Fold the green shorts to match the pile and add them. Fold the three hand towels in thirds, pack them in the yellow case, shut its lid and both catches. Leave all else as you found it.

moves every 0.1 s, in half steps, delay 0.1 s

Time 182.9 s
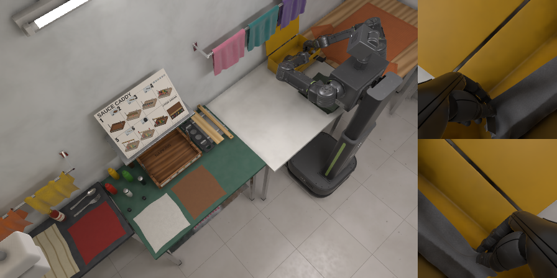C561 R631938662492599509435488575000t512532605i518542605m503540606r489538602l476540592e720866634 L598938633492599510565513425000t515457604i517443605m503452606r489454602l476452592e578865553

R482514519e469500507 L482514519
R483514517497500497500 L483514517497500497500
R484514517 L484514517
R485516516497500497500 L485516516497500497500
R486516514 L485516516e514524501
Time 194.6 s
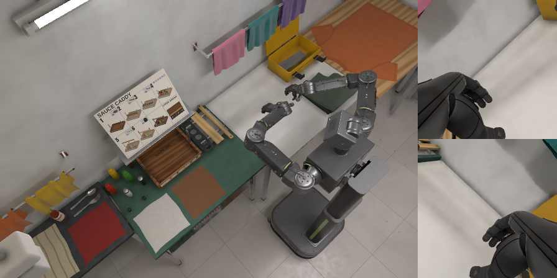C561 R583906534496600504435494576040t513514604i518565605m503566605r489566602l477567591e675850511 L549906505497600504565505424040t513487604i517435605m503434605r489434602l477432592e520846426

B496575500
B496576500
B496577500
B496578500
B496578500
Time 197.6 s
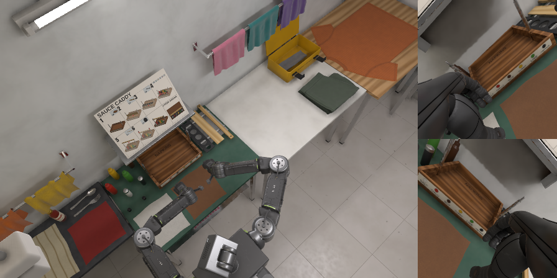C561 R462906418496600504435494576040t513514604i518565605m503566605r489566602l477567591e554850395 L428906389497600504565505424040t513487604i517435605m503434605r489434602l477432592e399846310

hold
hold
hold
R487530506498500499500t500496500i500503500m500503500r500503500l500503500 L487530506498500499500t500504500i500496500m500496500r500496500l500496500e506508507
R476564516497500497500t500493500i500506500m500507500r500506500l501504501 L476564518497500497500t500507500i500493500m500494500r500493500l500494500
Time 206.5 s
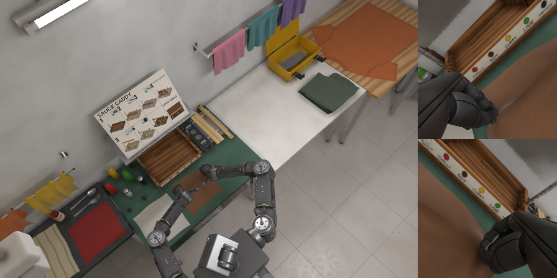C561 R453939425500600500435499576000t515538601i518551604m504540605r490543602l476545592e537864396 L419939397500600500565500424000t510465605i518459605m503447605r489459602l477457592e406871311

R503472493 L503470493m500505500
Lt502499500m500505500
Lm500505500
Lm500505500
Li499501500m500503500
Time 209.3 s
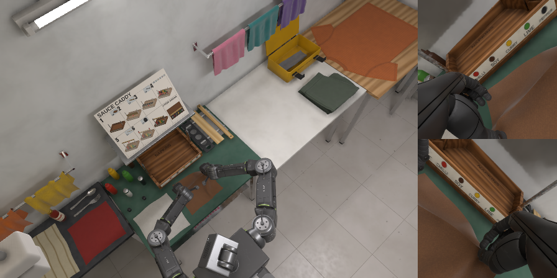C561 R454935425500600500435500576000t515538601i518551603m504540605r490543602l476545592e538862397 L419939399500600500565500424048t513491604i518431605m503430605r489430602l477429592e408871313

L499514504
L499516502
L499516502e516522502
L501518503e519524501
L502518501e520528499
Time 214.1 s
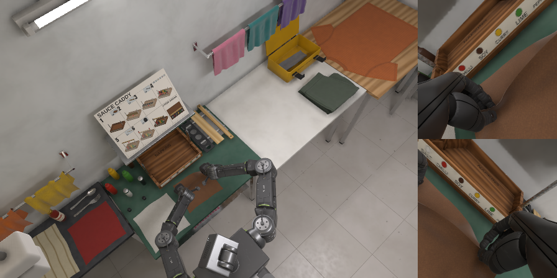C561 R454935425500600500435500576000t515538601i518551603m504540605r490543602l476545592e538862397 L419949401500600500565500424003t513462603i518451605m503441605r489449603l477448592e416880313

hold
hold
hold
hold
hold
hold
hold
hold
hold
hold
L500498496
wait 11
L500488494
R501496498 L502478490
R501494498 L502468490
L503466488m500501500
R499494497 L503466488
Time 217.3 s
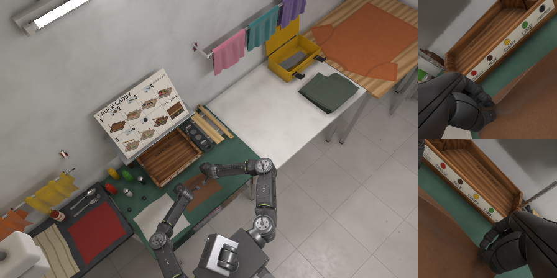C561 R454934425500600500435500576000t515538601i518551603m504540605r490543602l476545592e539861397 L420939399500600500565500424002t513461603i518450605m503443605r489450603l477448592e409876311

R501478496 L504458489502500501500
R504464495502500501500t499503499 L506450490e483474500
R507452492503500503500 L509446488503500503500
R508448490 L510444487
R508448490503500503500m500497499l500499500 L510442487503500503500
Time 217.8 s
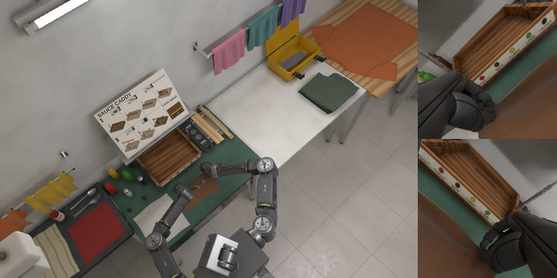C561 R454928424499600501435498576000t515539601i518551604m503539605r490543602l476545592e542858397 L421929397499600502565502424002t513461603i518450605m503443605r489450603l477449592e405871310

R507448492504500501500i500499500 L510442487e483464500
R507448494506500502500 L508442486503500503500e483452504
R506446491r500499500 L507442488503500503500e484440507
R508438490505500504500 L507434488505500504500e484428507
R508428490505500504500m501498499 L509426488505500504500e488416508
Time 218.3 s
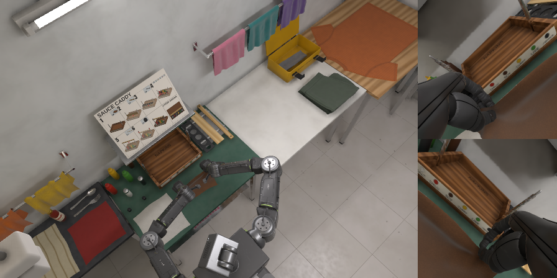C561 R456917423497600504435495576000t515540601i518550604m503537605r490542602l476544592e546854396 L423917395496600504565505424002t513461603i518450605m503443605r489450603l477449592e401861310

R509422488507500505500 L507420488505500504500e491404507
R507418488507500505500e514486497 L507418488505500504500i499508497e496400505
R507418488507500505500e519472497 L507418488505500504500e501400503
R507418488506500507500e519468497 L507418488507500505500e505398498
R507416488506500507500 L507418488506500507500e512396496
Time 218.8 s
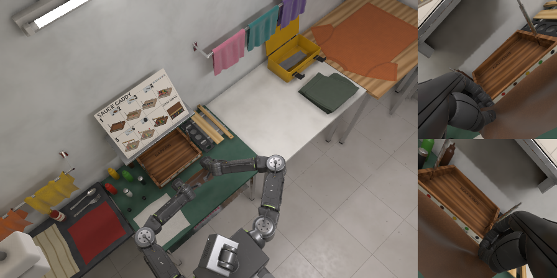C561 R457903422494599508435490576000t516540601i518550604m504538605r490542602l476544592e551851396 L424903394493599508565510425002t512461603i517450605m503443605r489450603l477449592e399845311

R507418488507500505500t498502500 L507420488506500507500e514406493
R507418488507500505500 L507418488504500506500e519408490
R506422490505500504500 L507422488505500504500e516422487
R506444491503500503500t498502499i500499500m500497498l500499500 L504444491
Rr500499500 L503470493
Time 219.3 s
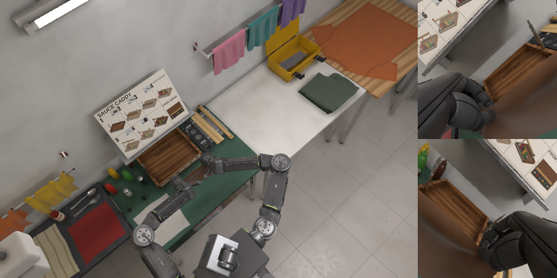C561 R459885420489599513436483575000t516540601i518550604m504538605r490542602l476544592e555844394 L426885392489599513564517425002t512461603i517450605m503443605r489450603l477449592e403823309

Rt498502499i500498500
hold
L499498497
Rm500497499
hold
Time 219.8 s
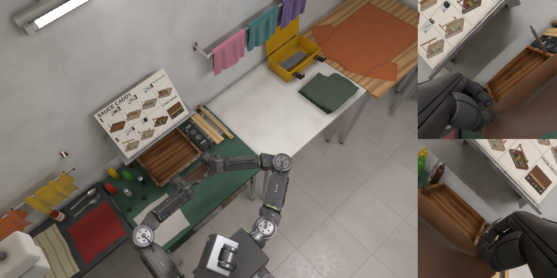C561 R459883420489599513436483575000t516540601i518550604m504537605r490541602l476543592e555843394 L426883392489599513564517425002t512461603i517450605m503443605r489450603l477449592e403822308

hold
Rt498503499
hold
Rl500499500
hold
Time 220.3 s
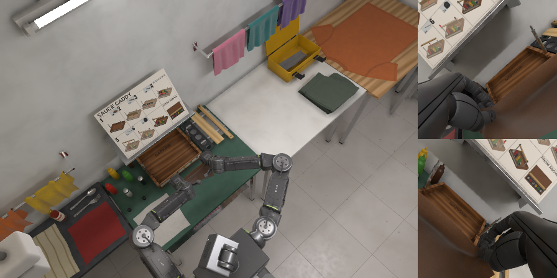C561 R459883420489599513436483575000t515540601i518550604m503537605r490541602l476543592e555843394 L426883391489599513564517425002t512461603i517450605m503443605r489450603l477449592e403822308

hold
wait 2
B500498500
B500494500
B501490500
B501486500
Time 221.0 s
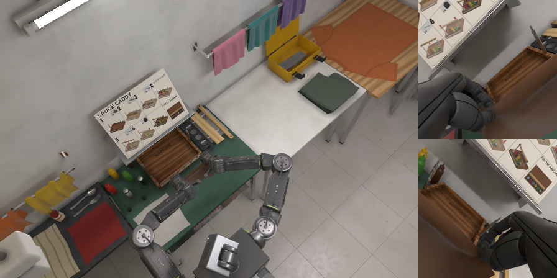C561 R459883420489599513436483575000t515540601i518550604m503537605r490541602l476542592e556843395 L426882392489599513564517425002t512461603i517450605m503443605r489450603l477449592e403822309

B501482500
B501478500
B502474500
B502471500
B502467500
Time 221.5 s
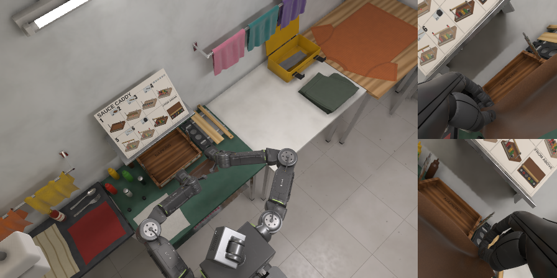C561 R467883427489599513436483575000t515540601i518550604m503537605r490541602l476542592e563843402 L434883399489599513564517425002t512461603i517450605m503443605r489450603l477449592e411822316

B503464499
B503460499
B503457500
B503454500
B503451500
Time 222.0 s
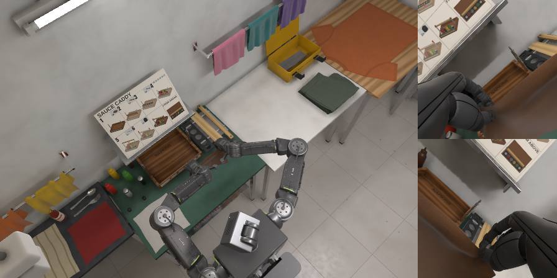C561 R482883443489599513436483575000t515540601i518550604m503537605r490541602l476542592e581843419 L449883415489599513564517425002t512461603i517450605m503443605r489450603l477449592e428822333

B504448499
B504445500
B504443500
B504441500
B504439499
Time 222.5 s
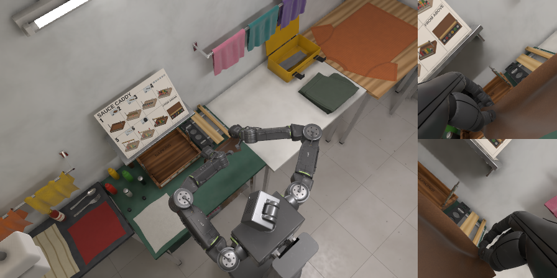C561 R503883463489599513436483575000t515540601i518550604m503537605r490541602l476542592e601843439 L470883435489599513564517425002t512461603i517450605m503443605r489450603l477449592e449822354

B504437499
B504435500
B505434500
B505433499
B505432499
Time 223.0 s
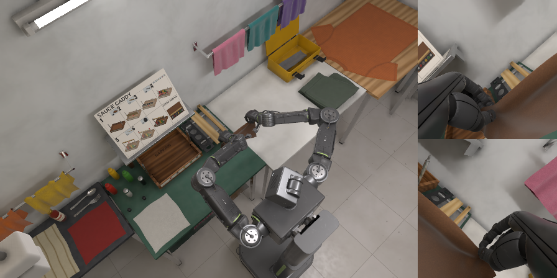C561 R525883484489599513436483575000t515540601i518550604m503537605r490541602l476542592e621843458 L492882456489599513564517425002t512461603i517450605m503443605r489450603l477449592e468822373

B504432500
B504431500
B505431499
B505431499
B505431500
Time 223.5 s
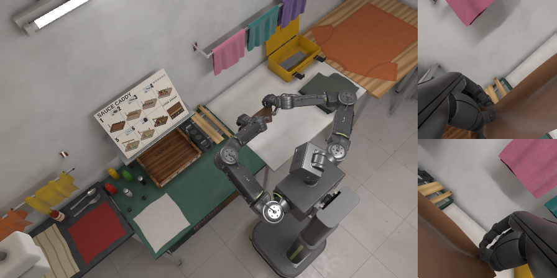C561 R551883509489598513436483575000t515540601i518550604m503537605r490541602l476542592e647843483 L518882481489599513564517425002t512461603i517450605m503443605r489450603l477449592e494822398

B505432500
B505433500
B504433499
B504434500
B504436500
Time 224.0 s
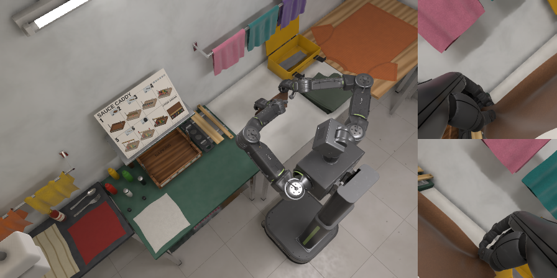C561 R579883537489599513436483575000t515540601i518550604m503537605r490541602l476542592e677843513 L546883509489599513564517425002t512461603i517450605m503443605r489450603l477449592e524822428

B504438500
B504440499
B504442499
B504444499
B504446500
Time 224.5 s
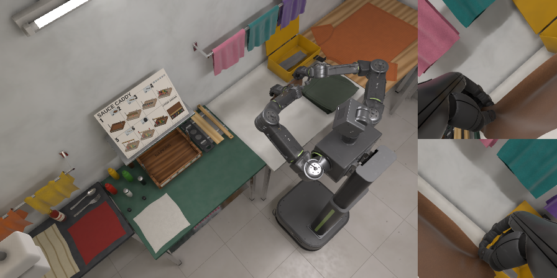C561 R602883559489599513437483575000t515540601i518550604m503537605r490541602l476542592e700843535 L569883531489599513563517425002t512461603i517450605m503443605r489450603l477449592e547822450

B504449500
B503452500
B503455500
B503458500
B503462500
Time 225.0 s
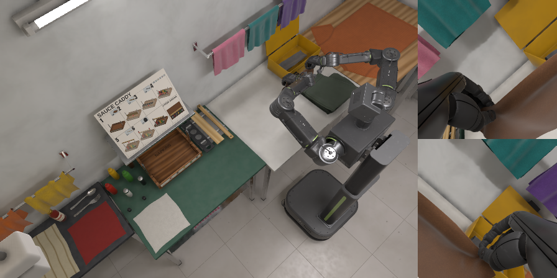C561 R619883576489599513437483575000t515540601i518550604m503537605r490541602l476542592e715843549 L586883548489599513563517425002t512461603i517450605m503443605r489450603l477449592e561822464

B502465499
B502469499
B502472500
B502476500
B501480500
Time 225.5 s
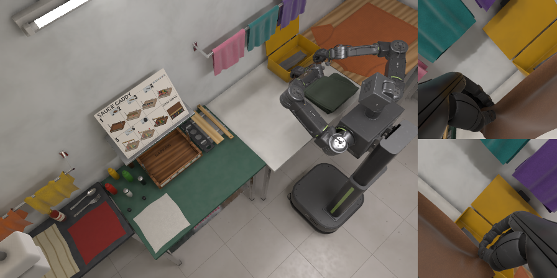C561 R632883588489599513437483576000t515540601i518550604m503537605r490541602l476542592e728843561 L599883560489599513563517425002t512461603i517450605m503443605r489450603l477449592e574822477

B501484500
B501487500
B501491500
hold
B503497500
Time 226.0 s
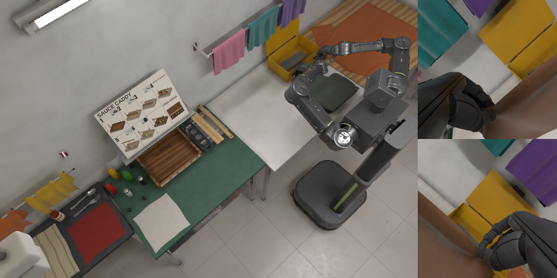C561 R638883594489599513437483575000t515540601i518550604m503537605r490541602l476542592e734843567 L605883566489599513563517425002t512461603i517450605m503443605r489450603l477449592e580822483

B510492500
B520485500
B530478500
B539471500
B546465500
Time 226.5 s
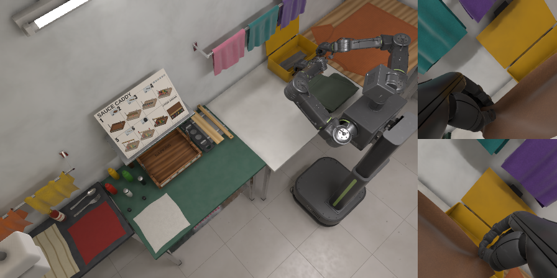C561 R637882605489598513437483576000t515540601i518550604m503537605r490541602l476542592e733843582 L604882577489598514563517425002t512461603i517450605m503443605r489450603l477449592e580822498

B551462500
B553461500
B552461500
B549463500
R500496494 B545466500
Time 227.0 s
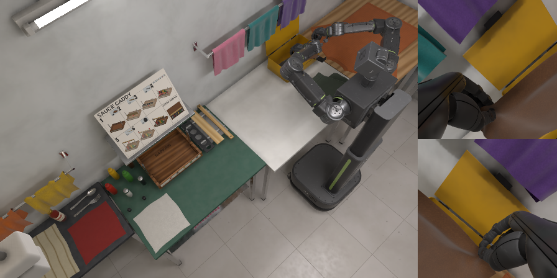C561 R635883639489599513437483576000t515541601i518550604m503537605r490541602l476542592e731843615 L602883611489599513563517425002t512461603i517450605m503443605r489450603l477449592e578822531

B539471500
B531477500
B521484500
B511492500
hold
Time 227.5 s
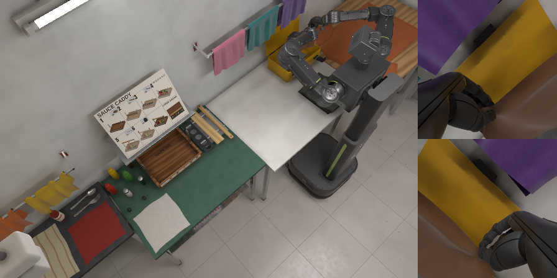C561 R634883660489599513437483576000t515541601i518550604m503537605r490541602l476542592e730843633 L601883632489599513563517425002t512461603i517450605m503443605r489450603l477449592e576822548

hold
hold
hold
hold
hold
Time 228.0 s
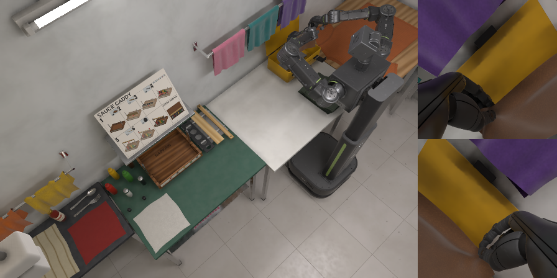C561 R634883659489599513437483575000t515541601i518550604m503537605r490541602l476542592e730843633 L601882631489599513563517424002t512461603i517450605m503443605r489450603l477449592e577822549

hold
hold
hold
hold
hold
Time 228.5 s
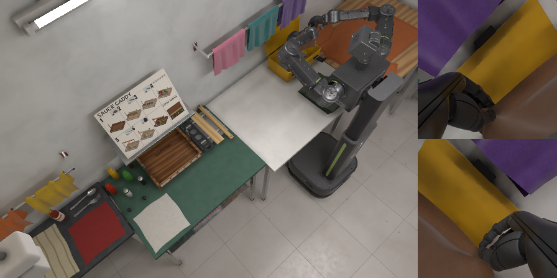C561 R634882659489598513437483575000t515541601i518550604m503537605r490541602l476542592e730843633 L601882631489599513563517425002t512461603i517450605m503443605r489450603l477449592e577822548

L501500498
hold
hold
hold
hold
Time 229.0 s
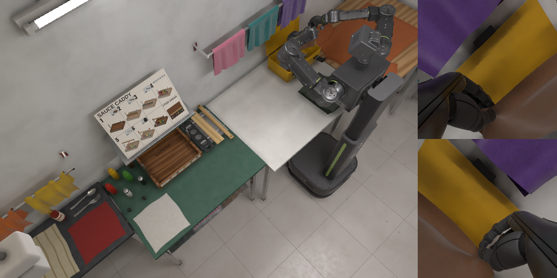C561 R634883659489599513437483576000t515541601i518550604m503536605r490541602l476542592e730843633 L601883632489599513563517425002t512461603i517450605m503443605r489450603l477449592e577822549

hold
hold
hold
R491512505 L490512504
R481526514 L482526512
